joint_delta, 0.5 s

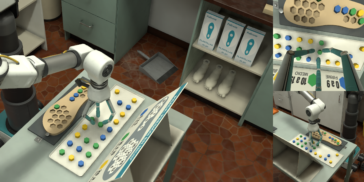R joints 76 29 -109 105 70 -69 13, 506 -57 45, 0 0 -100, 37 93 0, 31, tips 0 -22 199, 19 11 199, -20 11 199. Torso joints 479. Camera 979 -755 1143, -29 61 -74, 86 51 9

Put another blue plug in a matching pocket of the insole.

R487459525392529506496499t500500500i500500500m501500500
